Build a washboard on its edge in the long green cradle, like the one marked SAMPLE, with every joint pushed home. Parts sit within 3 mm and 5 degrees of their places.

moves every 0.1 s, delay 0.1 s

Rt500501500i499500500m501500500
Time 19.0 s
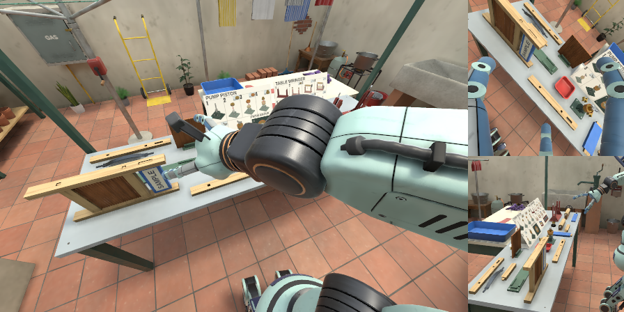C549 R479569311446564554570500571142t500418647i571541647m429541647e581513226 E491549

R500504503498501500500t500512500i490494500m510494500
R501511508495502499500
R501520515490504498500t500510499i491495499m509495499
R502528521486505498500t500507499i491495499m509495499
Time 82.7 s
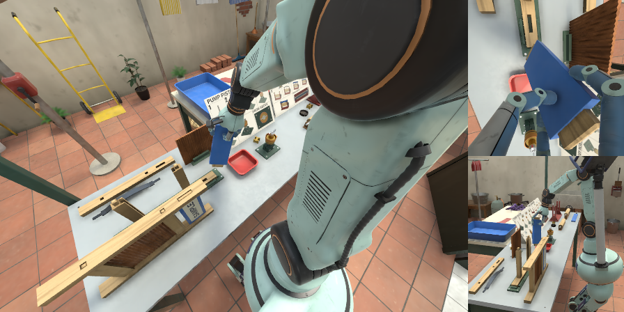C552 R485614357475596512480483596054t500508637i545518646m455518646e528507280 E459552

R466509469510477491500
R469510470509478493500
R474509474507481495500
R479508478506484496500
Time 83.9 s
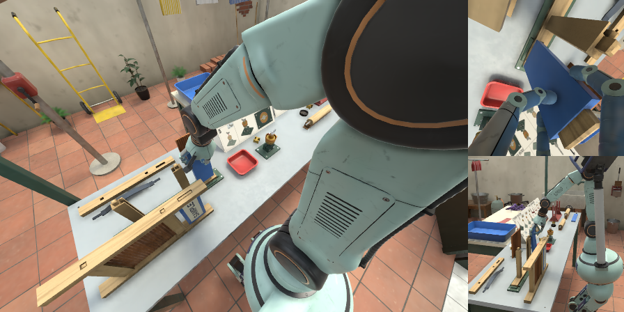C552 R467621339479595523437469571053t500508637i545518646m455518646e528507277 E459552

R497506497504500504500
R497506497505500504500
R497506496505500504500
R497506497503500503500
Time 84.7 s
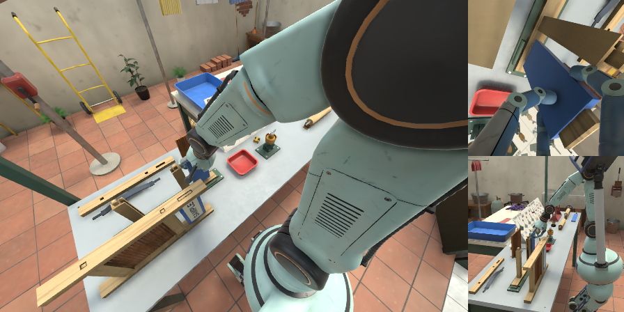C552 R465626337472591530440459569054t500508637i545518646m455518646e527507278 E459552

R500508500
R501511500t500503498
R501513500500500499500i468491493m531489493
R501514500t500499501i469490493m530489493
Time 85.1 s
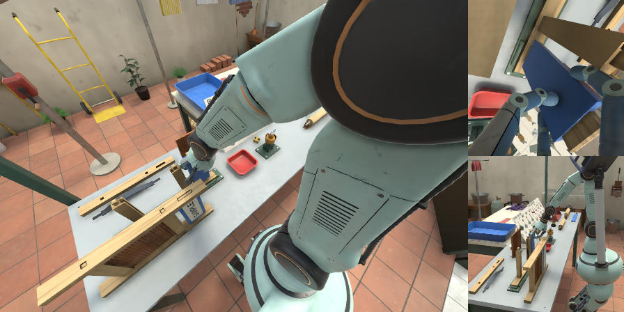C552 R465628338471591531441458568056t500511635i545518646m455519646e527507279 E459552

R500511500
R501508500m531493494
Rt500501500m530493494
Ri470493493m530494494
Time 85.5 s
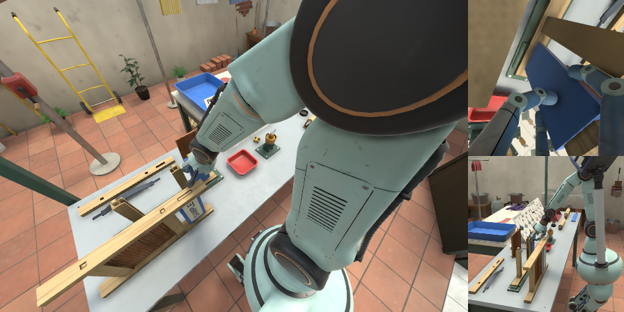C552 R465632337472591531440458569053t500509636i545515646m455515646e524508281 E459552

hold
Rt500501499
R500500500499500499500
R500501500
R500502500499500499500
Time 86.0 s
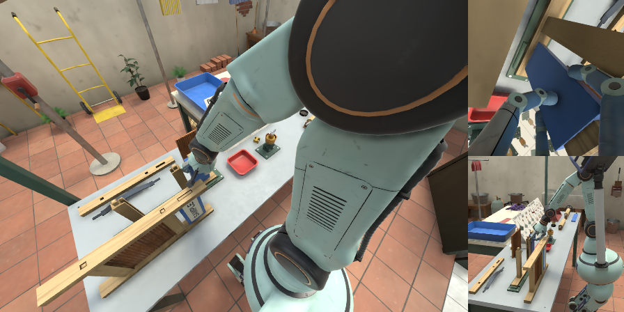C552 R465632337473591530440459569053t500509636i545515646m455515646e523508281 E459552

R500502499499500499500
Ri470494493
hold
Rt500502499
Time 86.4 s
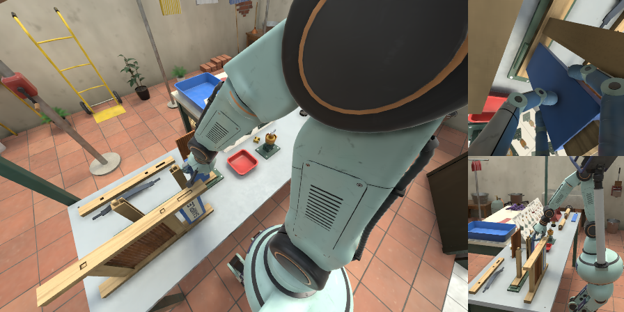C552 R465633337474592529440461569053t500509636i545516646m455515646e523508282 E459552

hold
R500500500499500500500
R500501500499500499500
R500503500498500498500
R500504500t500502498
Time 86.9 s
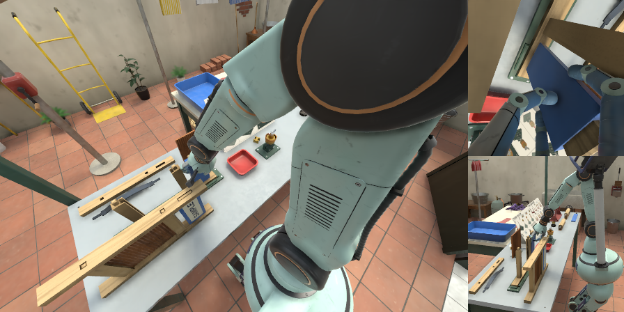C552 R465633337475593528439462570053t500509636i545516646m455515646e522508283 E459552

R500503500499500499500
R500502500499500499500
hold
hold
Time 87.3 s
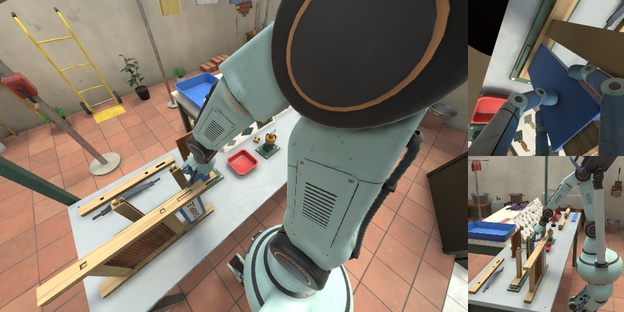C552 R465634337476593527439464570053t500509636i545516646m455516646e521509283 E459552

R501501500t500501500i479492496m523494496
R502500499i492498500m508498500
R503500499t500499500i501501500m499501500
Rt500496500i502502500m497502500
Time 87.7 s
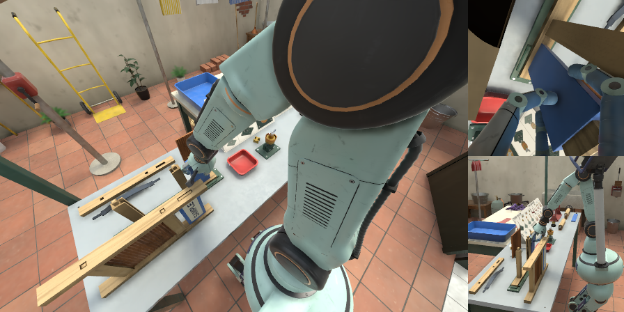C552 R466634337476593527439464570055t500509636i546516646m454516646e522508283 E459552

R502500500t500494500i503503500m496503500
R502499499t500470507i512511500m487512500
R504498496t500444510i523521499m481519500
R506497493t500450508i524523497
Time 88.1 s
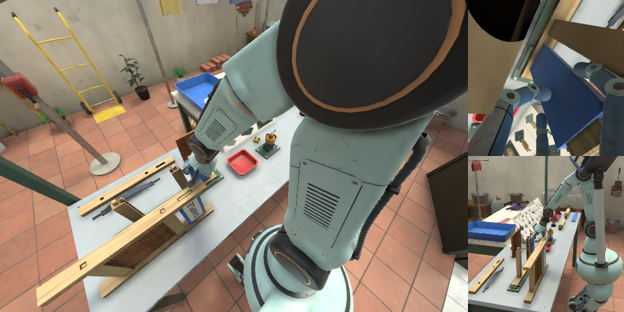C552 R467634336476593527439464570081t500479644i556527647m442527647e523508282 E459552

R507495492t500471503i522520495m494509500
R507492491t500487499i517514493m503501500
R506484490m507498500
R507477489t500496500i512506494m509496500
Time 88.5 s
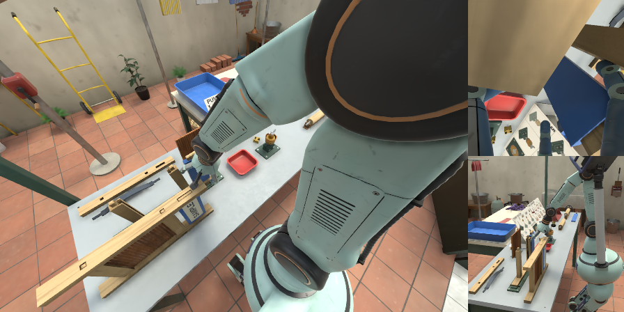C552 R471630333476593527439464571120t500448647i568545646m439534647e528507277 E459552

R508471489t500498500i510504495m509496500
R507469489i509502496m509496500
R505473491i507501497m508496500
R504482495i497494502m506497500
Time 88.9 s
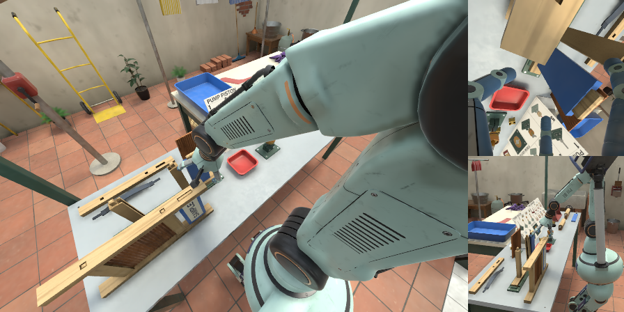C552 R474618329476593527439464570119t500446647i576548642m449529646e539506267 E459552

R502491498t500501500i489490504
Ri485489504m502499500
Ri487491502
Ri489493501
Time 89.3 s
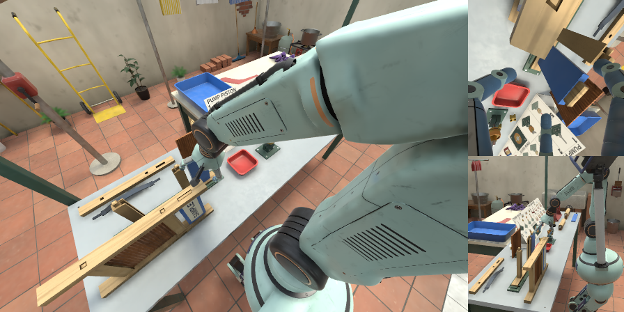C552 R474616328476593527439464570104t500447647i562536646m453528646e541506265 E459552

Rt500499500i491495500
Ri491495500
Ri491495500
Ri493496500
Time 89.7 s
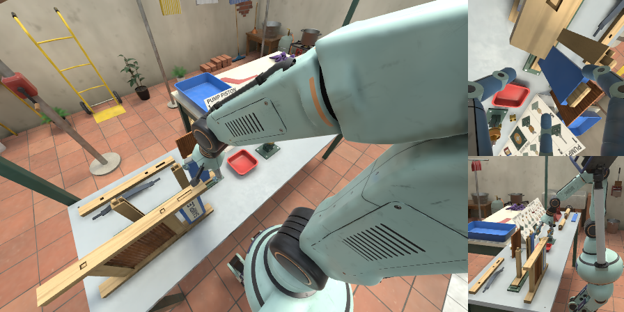C552 R474616328476593527439464570097t500446647i553531646m453528646e541506265 E459552

hold
hold
hold
hold
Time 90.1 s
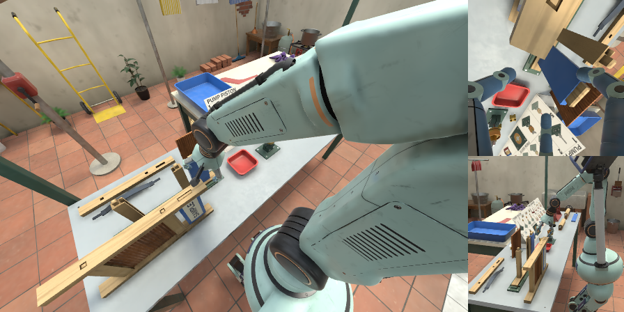C552 R474616328476593527439464570093t500446647i547527646m453528646e541506265 E459552

hold
hold
hold
R499498501t500499500i499499500m501499500
R497490506498500500500t500509500i489494500m511494500
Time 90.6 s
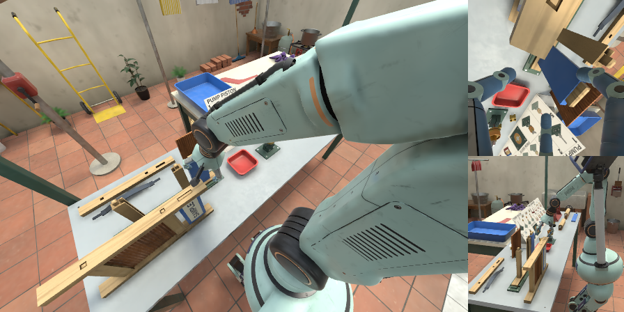C552 R474616328476593527439464570093t500446647i547527646m453528646e541506265 E459552

R493481513496500500500t500510500
R489476526492501500500t500510500i490494500m510494500
R484475539489501500500t500511500i490494500m510494500
R480483549487500500500t500512500i490494500m510494500
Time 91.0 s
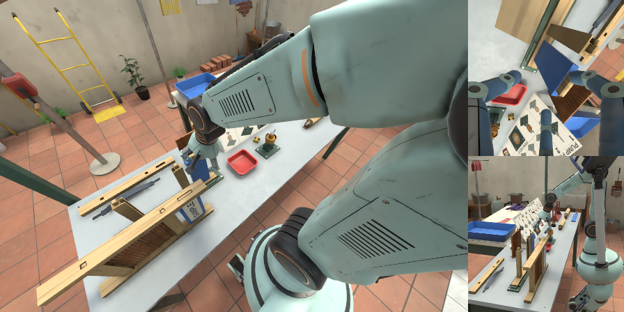C552 R470607337476595519439471574070t500456647i537521647m463521647e534506270 E459552

R478492555485499501500t500512500i490494500m510494500
R478503558485498503500t500509500m506496500
R478511558485498505500t500506499i492495498m508495498
R479517557484498506500t500504500i496498500m504498500
